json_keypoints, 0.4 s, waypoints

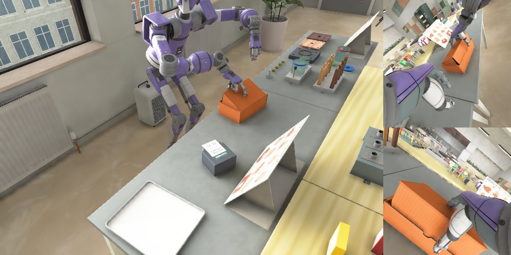R 572 -41 113, 14 2 -99, 98 10 14, 96, tips 15 -8 124, 24 105 124, 7 106 125, -10 41 63. L 449 271 192, 0 0 -100, -76 65 0, 28, tips 15 -25 124, 23 -68 125, 7 -68 125, -10 -40 66. Base. Camera 1370 -1135 925, -58 53 -62, 69 72 -3
{"right": {"points": [554.9, -43.1, 231.9, 514.7, -47.1, 104.9, 628.9, -35.1, 121.4], "thumb": [14.8, -8.4, 124.0], "index": [23.9, 105.3, 124.4], "middle": [6.5, 105.7, 125.1], "ring": [-9.8, 40.6, 62.8]}, "left": {"points": [449.0, 270.5, 311.6, 431.4, 286.2, 191.6, 467.6, 255.3, 191.7], "thumb": [15.2, -25.5, 124.2], "index": [23.3, -68.3, 125.0], "middle": [6.5, -68.0, 124.9], "ring": [-10.0, -40.2, 65.7]}, "base": [0.0, 0.0, 0.000]}

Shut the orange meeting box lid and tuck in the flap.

{"right": {"points": [569.3, -40.2, 218.0, 504.7, -46.2, 101.6, 619.9, -34.8, 94.8], "thumb": [14.4, -13.1, 122.8], "index": [23.5, 107.3, 123.3], "middle": [6.2, 111.8, 124.5], "ring": [-9.8, 40.7, 65.3]}, "left": {"points": [449.6, 270.6, 311.4, 431.9, 286.3, 191.4, 468.1, 255.4, 191.4], "thumb": [15.2, -24.8, 124.3], "index": [23.4, -68.4, 124.8], "ring": [-10.0, -40.4, 65.0]}, "base": [-0.1, 0.0, 0.000]}
